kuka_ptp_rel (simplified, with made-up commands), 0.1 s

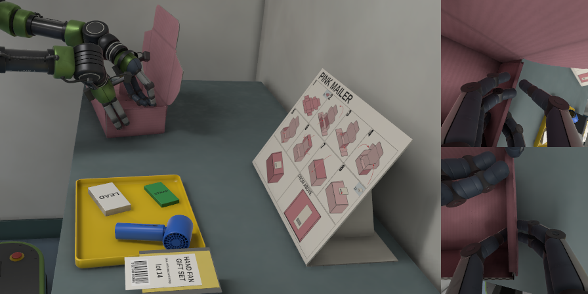R joints -5 -10 96 49 -68 67, 474 -99 46, 44 11 -89, 11 -99 -7, 4, tips 0 -11 142, 12 10 144, -12 9 144. L joints -26 3 83 63 -30 95, 554 -86 97, 47 -34 -82, 30 -81 51, 8, tips 0 16 145, 12 -16 147, -12 -3 136. Torso joints 738. Base. Camera 294 -1364 584, 32 85 -43, 94 -32 9

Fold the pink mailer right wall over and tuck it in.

R: GRIP(0.0)
L: GRIP(35.7)
